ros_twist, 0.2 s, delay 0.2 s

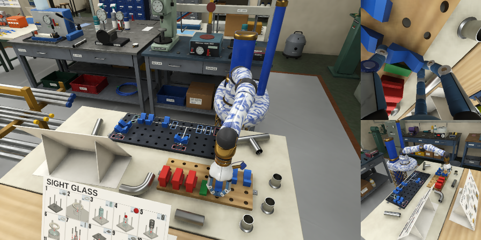R 747 -22 63, 17 -1 -99, 99 1 17, 48, tips 0 -80 146, 7 4 147, -7 4 146. Base. Camera 1293 -19 818, -77 -21 -60, -26 97 -1

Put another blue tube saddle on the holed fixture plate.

twist: {linear: {x: 0.000, y: 0.000, z: 0.000}, angular: {x: 0.00, y: 0.00, z: 0.00}}
gripper: {position: 0.033}
thumb: {thumb_x: 0.000, thumb_y: 0.000, thumb_z: 0.000}
index: {index_x: 0.000, index_y: 0.000, index_z: 0.000}
middle: {middle_x: 0.000, middle_y: 0.000, middle_z: 0.000}
cmd_vel: {linear: {x: 0.000, y: 0.000}, angular: {z: 0.00}}
